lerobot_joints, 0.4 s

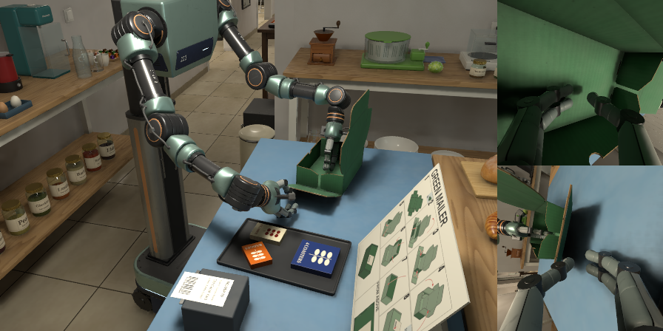R joints 33 24 45 78 -87 58, 598 -274 44, 22 82 -53, 27 -57 -78, 16, tips 0 -17 146, 12 16 147, -12 16 147. L joints 40 -11 50 24 -82 102, 622 -1 27, 7 -55 -83, 9 -83 56, 20, tips 0 19 146, 12 -18 147, -12 -18 147. Torso joints 764. Base. Camera 979 -1244 734, -41 77 -48, 89 46 -3
{"right_j1.pos": 33.2, "right_j2.pos": 23.8, "right_j3.pos": 45.2, "right_j4.pos": 78.2, "right_j5.pos": -87.1, "right_j6.pos": 57.8, "right_grip.pos": 13, "right_thumb_x.pos": 0.0, "right_thumb_y.pos": -17.2, "right_thumb_z.pos": 145.7, "right_index_x.pos": 11.5, "right_index_y.pos": 15.9, "right_index_z.pos": 147.0, "right_middle_x.pos": -11.5, "right_middle_y.pos": 16.0, "right_middle_z.pos": 146.8, "left_j1.pos": 39.7, "left_j2.pos": -11.4, "left_j3.pos": 49.8, "left_j4.pos": 24.3, "left_j5.pos": -82.1, "left_j6.pos": 101.5, "left_grip.pos": 16, "left_thumb_x.pos": 0.0, "left_thumb_y.pos": 19.0, "left_thumb_z.pos": 145.6, "left_index_x.pos": 11.5, "left_index_y.pos": -18.4, "left_index_z.pos": 146.6, "left_middle_x.pos": -11.5, "left_middle_y.pos": -18.2, "left_middle_z.pos": 146.5, "t1.pos": 763.6, "forward.pos": 0.0, "left.pos": 0.0, "turn_left.pos": 0.0}

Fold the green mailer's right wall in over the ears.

{"right_j1.pos": 33.4, "right_j2.pos": 20.4, "right_j3.pos": 54.6, "right_j4.pos": 75.8, "right_j5.pos": -87.6, "right_j6.pos": 67.7, "right_grip.pos": 22, "right_thumb_x.pos": 0.0, "right_thumb_y.pos": -22.5, "right_thumb_z.pos": 145.5, "right_index_x.pos": 11.5, "right_index_y.pos": 19.2, "right_index_z.pos": 146.8, "right_middle_x.pos": -11.5, "right_middle_y.pos": 19.5, "right_middle_z.pos": 146.8, "left_j1.pos": 40.0, "left_j2.pos": -11.1, "left_j3.pos": 47.6, "left_j4.pos": 24.7, "left_j5.pos": -80.8, "left_j6.pos": 100.7, "left_grip.pos": 27, "left_thumb_x.pos": 0.0, "left_thumb_y.pos": 19.3, "left_thumb_z.pos": 145.7, "left_index_x.pos": 11.5, "left_index_y.pos": -31.1, "left_index_z.pos": 150.2, "left_middle_x.pos": -11.5, "left_middle_y.pos": -32.7, "left_middle_z.pos": 149.6, "t1.pos": 763.0, "forward.pos": 0.0, "left.pos": 0.0, "turn_left.pos": 0.0}
